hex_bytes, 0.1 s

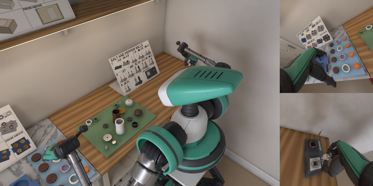R 393 892 1370, -2 100 10, 95 -1 32, 10, tips 17 30 107, 18 63 108, 6 45 63, -10 43 55, -22 42 51. L -334 798 481, 0 100 0, 88 0 -47, 96, tips 15 12 123, 21 -106 124, 4 -106 125, -13 -107 122, -28 -104 102. Base. Camera 1037, 0 65 76, 100 0 0

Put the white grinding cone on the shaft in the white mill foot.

80480985180C8CB805FFF800800800800800800800800800800800800800800800800800800800800800000800800800800800800800800800800800800800800800800800800
